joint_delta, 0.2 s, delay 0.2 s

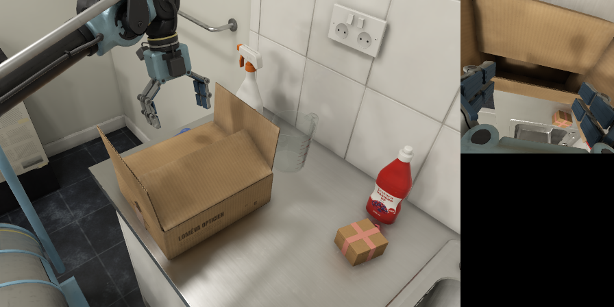R joints -105 12 78 -14 94 107, 162 611 240, 24 -1 -97, 4 100 0, 120. Camera 774 264 733, -58 48 -66, 63 78 1

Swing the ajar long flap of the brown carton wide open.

R499493555475509499500
